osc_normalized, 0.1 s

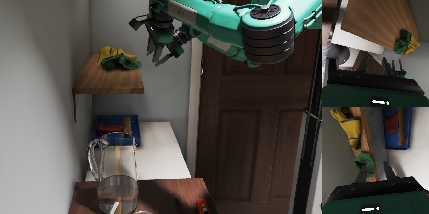R 519 -272 378, 77 0 -63, -63 0 -77, 48. L 544 33 446, 11 -57 -81, 28 -77 58, 40. Base. Camera 639 1175 618, -10 -95 -30, -99 10 2

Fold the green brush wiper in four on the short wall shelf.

[0.024, -0.013, -0.018, 0.000, 0.000, 0.000, 0.12, 0.051, -0.057, 0.001, -0.052, -0.036, -0.070, 0.26, 0.000, 0.000, 0.000]
